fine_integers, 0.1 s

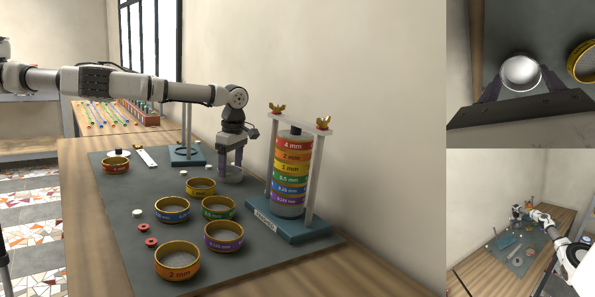R 914 -189 908, 1 0 -100, -76 -65 -1, 79. Base. Camera 630 -1053 1264, 27 91 -30, 96 -27 5
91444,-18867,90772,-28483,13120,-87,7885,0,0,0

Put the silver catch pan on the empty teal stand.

91037,-18800,92572,-28478,13122,-81,6889,-1,-2,0
